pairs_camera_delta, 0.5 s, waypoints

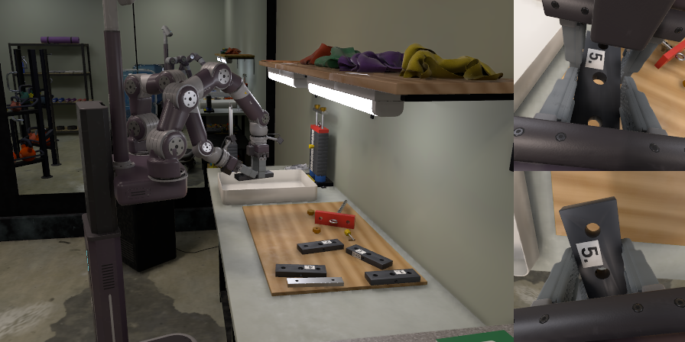R 6 9 1805, -1 97 25, 41 23 -88, 50. L -26 5 1789, 79 40 47, 41 24 -88, 50. Base. Camera 662, 0 -97 -26

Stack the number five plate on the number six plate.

R: position x=-1 y=-1 z=+0 rotation rx=+0.0 ry=+0.5 rz=+0.2 grip=+20 | L: position x=+0 y=+0 z=+0 grip=-10 | base forward=+0 left=+0 turn_left=+0.0
